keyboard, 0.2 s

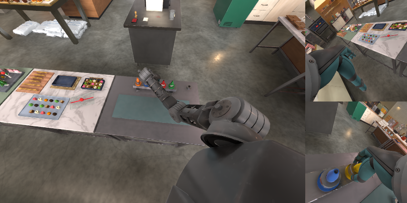R 19 740 592, -1 100 1, 77 0 64, 37, tips 12 20 124, 25 72 125, 6 73 125, -10 43 56. L -487 381 -119, 0 100 0, 86 0 -50, 96, tips 15 12 123, 21 -106 124, 4 -106 125, -13 -107 122. Base. Head -60 62. Camera 819, 0 88 47, 100 0 0

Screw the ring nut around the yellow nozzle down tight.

R> a1 s1 e11 x16
